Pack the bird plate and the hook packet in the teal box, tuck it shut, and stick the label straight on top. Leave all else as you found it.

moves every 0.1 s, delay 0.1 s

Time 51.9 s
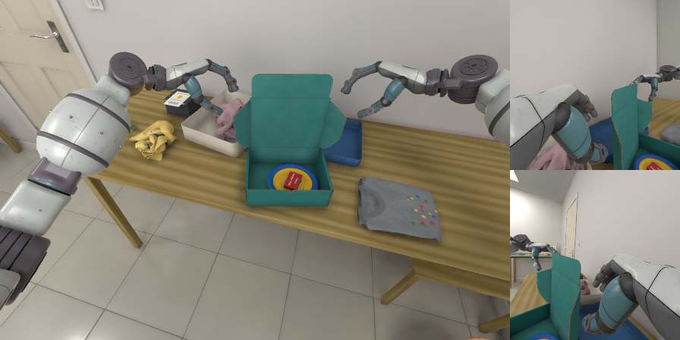C546 R569593408430572505459455579063t521516653i530600655m506600654e653570280 L475592411570572502455546423063t521484653i530400655m506400655e390605291 E495546

L500500499500499500500
hold
hold
hold
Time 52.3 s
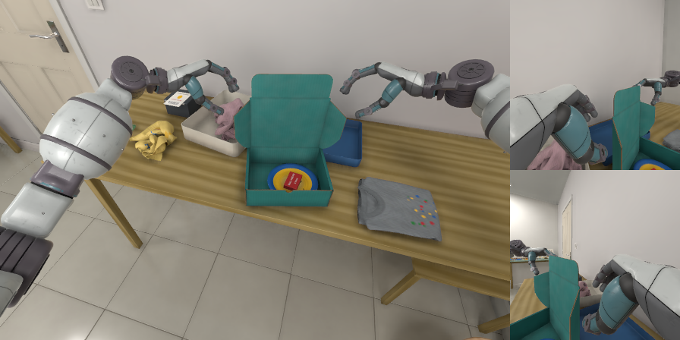C546 R569593409430571505460454579063t521516653i530600655m506600654e653570280 L475592411570571503457546422063t521484653i530400655m506400655e390606291 E495546

hold
R500499500
hold
hold
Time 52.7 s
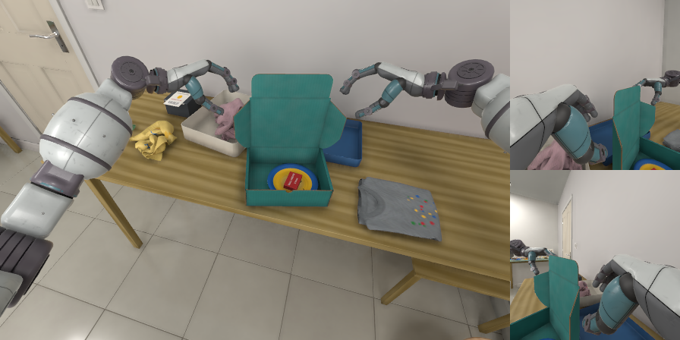C546 R569593409430571505460454579063t521516653i530600655m506600654e653570279 L475593411570571503456546422063t521484653i530400655m506400655e390606291 E495546

hold
R500500500
hold
R495507503t500504500i500497500m500497500 L507507500t500496500i500504500m500504500
R486519508500498500500t500505500i500495500m500495500 L518519501500498500500t500495500i500505500m500505500
R479526508t500505500i500495500 L526526500t500495500i500505500m500505500
